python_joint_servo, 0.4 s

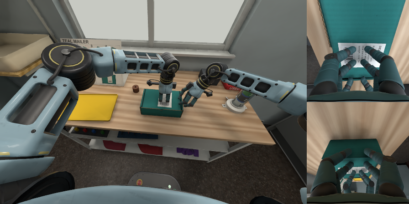R joints 91 45 -98 90 -68 66 40, 513 -122 79, -2 43 -90, -100 0 3, 27, tips 18 -21 131, 19 22 131, -19 22 131, -19 -18 130. L joints 105 5 -112 73 -73 74 62, 515 -15 88, 6 1 -100, 100 -1 6, 18, tips 19 23 133, 19 -12 131, -19 -11 130, -19 14 132. Torso joints 606. Base. Head 6 50. Camera 127 7 521, 63 6 -77, 10 -100 0
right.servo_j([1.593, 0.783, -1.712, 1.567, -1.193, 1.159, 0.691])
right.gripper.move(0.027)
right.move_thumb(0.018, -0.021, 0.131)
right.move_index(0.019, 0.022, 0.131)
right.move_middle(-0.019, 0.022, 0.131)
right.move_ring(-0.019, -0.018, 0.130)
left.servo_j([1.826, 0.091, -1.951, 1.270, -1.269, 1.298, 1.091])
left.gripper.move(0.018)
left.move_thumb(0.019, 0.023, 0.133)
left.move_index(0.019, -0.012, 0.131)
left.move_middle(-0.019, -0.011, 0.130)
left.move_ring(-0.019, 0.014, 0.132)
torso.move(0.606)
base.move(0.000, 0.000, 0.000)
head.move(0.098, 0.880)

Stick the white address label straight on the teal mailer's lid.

right.servo_j([1.589, 0.770, -1.718, 1.555, -1.196, 1.165, 0.693])
right.move_ring(-0.019, -0.029, 0.134)
left.servo_j([1.811, 0.056, -1.942, 1.267, -1.256, 1.302, 1.122])
left.gripper.move(0.000)
left.move_thumb(0.019, 0.003, 0.126)
left.move_index(0.019, 0.004, 0.124)
left.move_middle(-0.019, 0.004, 0.123)
left.move_ring(-0.019, -0.004, 0.123)
